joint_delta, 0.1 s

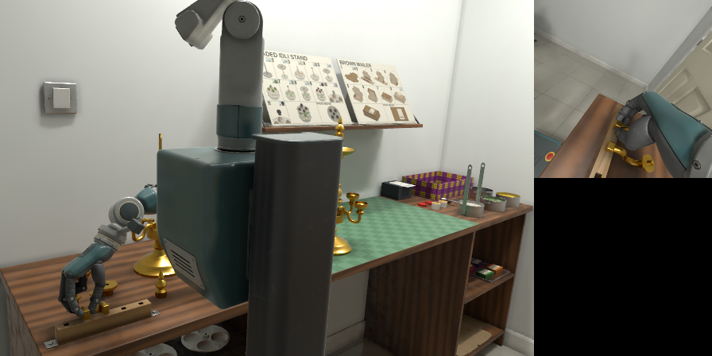R joints 88 18 -109 105 105 -32 -12, 356 163 54, -25 6 -97, 1 100 6, 7, tips 16 36 123, 23 59 124, 7 58 124, -10 40 61, -21 39 56. Torso joints 679. Base. Camera -524 414 534, 75 -63 -21, -63 -77 5

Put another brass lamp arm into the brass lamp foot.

R509501506506503495507493t502517494i499491497m499493497r500500498l500500499 B500500500
